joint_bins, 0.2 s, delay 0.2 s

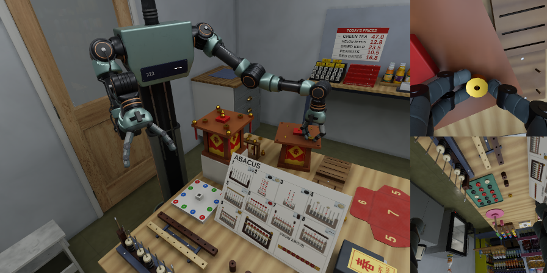R joints 19 0 127 0 -111 -90, 541 -238 398, 56 0 -83, 0 100 0, 126, tips 0 -75 146, 12 74 147, -12 74 147. L joints 43 28 44 20 -91 166, 579 508 196, 0 0 -100, 99 11 0, 18, tips 0 18 145, 12 -17 147, -12 -17 147. Torso joints 935. Base. Camera 1142 -350 795, -76 39 -52, 50 86 -8

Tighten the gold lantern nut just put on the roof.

128 128 128 128 128 128 255 128 128 128 128 128 128 128 128 128 127 128 130 128 127 44 0 128 128 128 128 128 128 128 129 128 128 128 128 128
